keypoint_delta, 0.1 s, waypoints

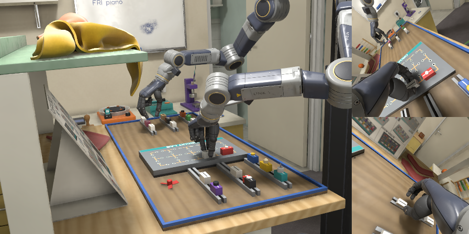R -118 338 1412, 0 100 0, -95 0 -32, 26, tips 15 26 125, 24 68 126, 6 67 125, -10 40 66, -22 39 59. L 75 375 1045, -3 100 0, 28 0 -96, 12, tips 16 -33 124, 23 -60 124, 7 -59 125, -10 -42 56, -22 -41 51. Base. Camera 424, -2 24 97, 100 6 0

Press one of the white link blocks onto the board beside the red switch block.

R499515498503500501494500498t500500500i500500500m500500500r500499501l500500500 L499499500499499511505499487t500499500i500500501m500500501r500501501l501501501 B501501500
